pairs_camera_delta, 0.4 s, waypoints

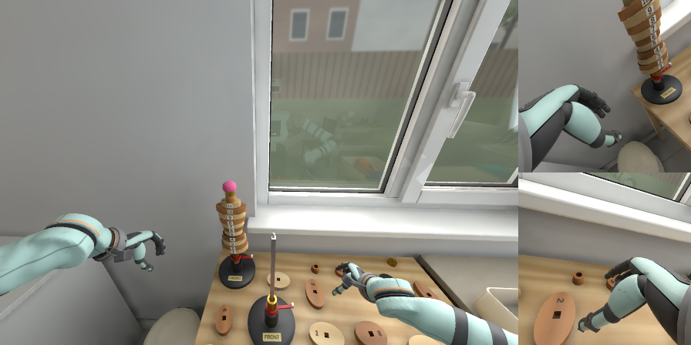R 250 344 555, -44 67 60, 47 -39 79, 51, tips 13 -4 104, 13 83 105, 5 36 62. L -276 230 458, 21 89 41, -4 43 -90, 34, tips 13 -16 104, 18 -63 105, 4 -63 105. Base. Head 3 18. Camera 628, -1 -90 -43

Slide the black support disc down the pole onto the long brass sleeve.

R: position x=+160 y=+8 z=+36 rotation rx=+0.1 ry=+24.1 rz=+12.2 grip=-1 thumb thumb_x=+0 thumb_y=+0 thumb_z=+0 index index_x=+0 index_y=+0 index_z=+0 middle middle_x=+0 middle_y=+0 middle_z=+0 | L: position x=+0 y=+0 z=+0 grip=+1 thumb thumb_x=+0 thumb_y=+0 thumb_z=+0 index index_x=+0 index_y=+1 index_z=+0 middle middle_x=+0 middle_y=+0 middle_z=+0 | base forward=+0 left=+0 turn_left=+0.0 | head pan=+0.0 tilt=-0.1
